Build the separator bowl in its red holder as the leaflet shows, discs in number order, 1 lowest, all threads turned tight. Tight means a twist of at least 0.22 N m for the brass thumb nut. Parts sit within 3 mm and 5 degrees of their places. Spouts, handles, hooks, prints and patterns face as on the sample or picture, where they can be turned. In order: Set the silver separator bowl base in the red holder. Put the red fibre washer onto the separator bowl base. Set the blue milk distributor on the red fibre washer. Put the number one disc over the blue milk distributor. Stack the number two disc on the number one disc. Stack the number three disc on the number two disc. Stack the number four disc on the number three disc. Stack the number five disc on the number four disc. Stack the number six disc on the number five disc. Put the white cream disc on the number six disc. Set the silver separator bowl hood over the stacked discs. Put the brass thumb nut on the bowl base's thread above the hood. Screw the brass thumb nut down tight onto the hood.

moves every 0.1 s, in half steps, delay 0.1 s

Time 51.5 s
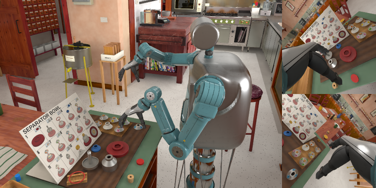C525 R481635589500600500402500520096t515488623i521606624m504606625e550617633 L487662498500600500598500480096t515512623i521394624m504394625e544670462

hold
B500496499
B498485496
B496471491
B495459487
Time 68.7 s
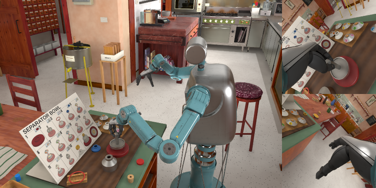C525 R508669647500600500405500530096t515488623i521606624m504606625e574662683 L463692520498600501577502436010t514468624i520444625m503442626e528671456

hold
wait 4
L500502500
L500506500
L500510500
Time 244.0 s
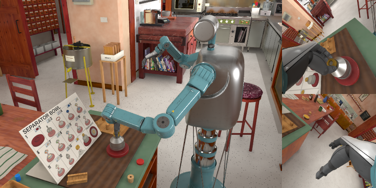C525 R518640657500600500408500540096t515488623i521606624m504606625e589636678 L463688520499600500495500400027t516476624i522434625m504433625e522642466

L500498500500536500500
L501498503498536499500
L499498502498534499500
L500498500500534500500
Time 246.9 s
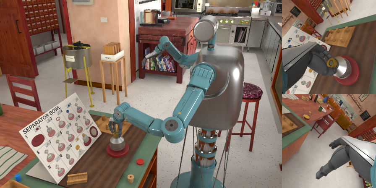C525 R518640657500600500408500540096t515488623i521606624m504606625e589636678 L463688520500600499566499425041t515481624i521426626m504426625e532641457

L497500501502396501500
L496500498500396500500
L496500498500394500500
L498502499498394499500
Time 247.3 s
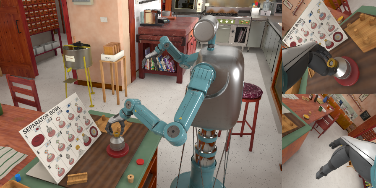C525 R518640657500600500408500540096t515488623i521606624m504606625e589636678 L462688520500600500600500491040t515481624i521426626m504426625e536652463

L498502499498396499500
L500500500498398499500
L502500501498430499500
L502502501498472499500
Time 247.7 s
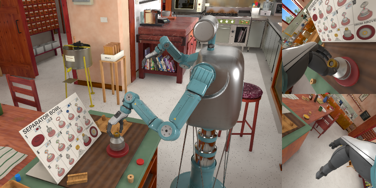C525 R518640657500600500408500540096t515488623i521606624m504606625e589636678 L462688520500600501579500561040t515481624i521426626m504426625e532662483

hold
hold
Lt500498500i500502500m500502500
Lt500495500i500506500m500505500
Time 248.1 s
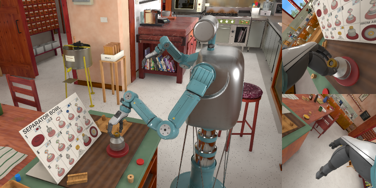C525 R518640657500600500408500540096t515488623i521606624m504606625e589636678 L462688520500600500576500565040t515481624i521426626m504426625e531663487

Lt500495500
L500500500498502499500t500495500i500506500m500505500
L500500500498504499500t500501500i500506500m500505500
L500500500500506500500i500501500m500505500
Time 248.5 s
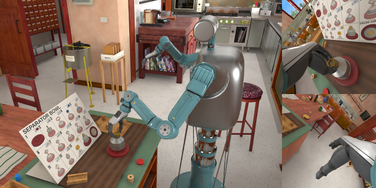C525 R518640657500600500408500540096t515488623i521606624m504606625e589636678 L462688520500600499577500564031t516478625i521432626m504431625e531663487

L500500500501518498500t500499500i500502500m500501500
L502500501501530498500t500486498i500508498m501502499
L502500501500536500500t501476494i499515496m501505498
L501500503502536501500i499515495m501506497
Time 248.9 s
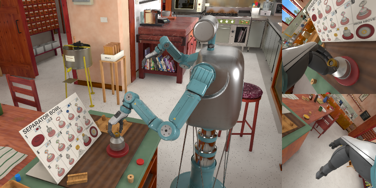C525 R518640657500600500408500540096t515488623i521606624m504606625e589636678 L462688520501600499586500552029t516477625i521433626m504433626e532662484

L500500500500536500500t501477493i499516495m500508497
L500500500500536500500i499517495
L500500500500534500500t501477493m500509497
L500500500500534500500t501475492i499518494
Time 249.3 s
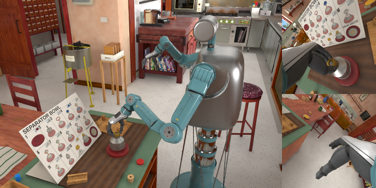C525 R518640657500600500408500540096t515488623i521606624m504606625e589636678 L462688520500600499596500527027t516476624i521434626m504433625e534660476

L500500500500536500500t501474492i500519494e504478462
L500500500502536501500t501473492m501509497
L500500500502536501500t502470490i499521493m501510497
L500500500500534500500i498520493
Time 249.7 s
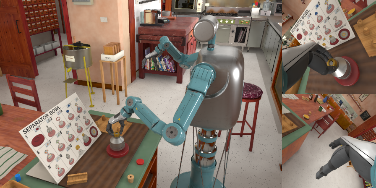C525 R518640657500600500408500540096t515488623i521606624m504606625e589636678 L462688520500600500600500501027t515476625i522434626m504433625e535656468

L500500500500534500500
L500500500500536500500m500510496
L500500500500536500500
L500500500501534498500
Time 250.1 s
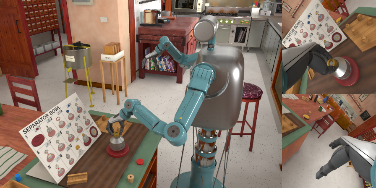C525 R518640657500600500408500540096t515488623i521606624m504606625e589636678 L462688520500600499597500474027t515476625i521434626m504434625e536651462

L500500500501534498500
L501500498500536500500
L501500498500536500500
L500500500500536500500
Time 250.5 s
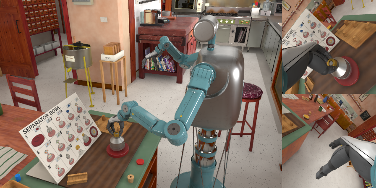C525 R518640657500600500408500540096t515488623i521606624m504606625e589636678 L463688520500600499586500450027t516476625i521434626m504434625e535646458

L500500500500536500500
L500500500500534500500
L500500500500534500500
L500500500500536500500
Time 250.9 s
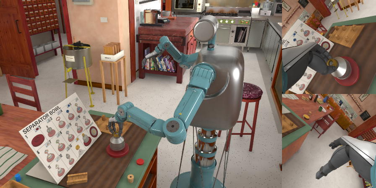C525 R518640657500600500408500540096t515488623i521606624m504606625e589636678 L463688520500600499568500427027t516476625i521434626m504434625e533641456

L500500500500536500500
L500500500500536500500
L500500500500536500500
L500500500500536500500
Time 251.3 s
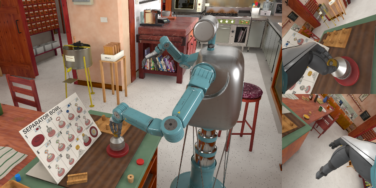C525 R518640657500600500408500540096t515488623i521606624m504606625e589636678 L463688520500600500549500413027t516476625i521434626m504434625e531640457

L500500500500536500500
L500502500500536500500
L500502500500536500500
L500500500500536500500
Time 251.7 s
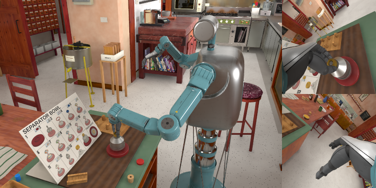C525 R518640657500600500408500540096t515488623i521606624m504606625e589636678 L463688520500600500524500403027t516476625i521434626m504434625e528641460

L500502500500536500500
L500502500500536500500
L500500500500536500500
L500502500500536500500
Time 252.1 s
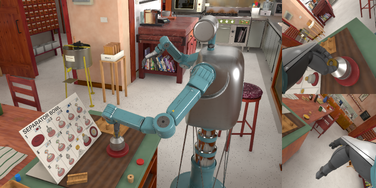C525 R518640657500600500408500540096t515488623i521606624m504606625e589636678 L463688520500600500498500400027t516476625i521434626m504434625e523641464

L500502500500534500500
L500502500498536499500
L500502500498536499500
L500502500500534500500
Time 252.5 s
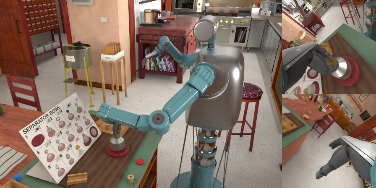C525 R518640657500600500408500540096t515488623i521606624m504606625e589636678 L463688520500600500469500405027t518476625i520434626m504435625e517640472

L500502500500526500500t498470490m501508497
L502502501500518500500
L501500498499514502500
L501502498500512500500t496470490
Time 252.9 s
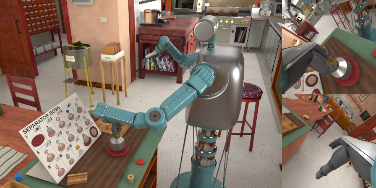C525 R518640657500600500408500540096t515488623i521606624m504606625e589636678 L463688520500600500456500410027t519476625i520434626m504435625e515639475

L500500500500498500500
hold
Lt495470489
hold
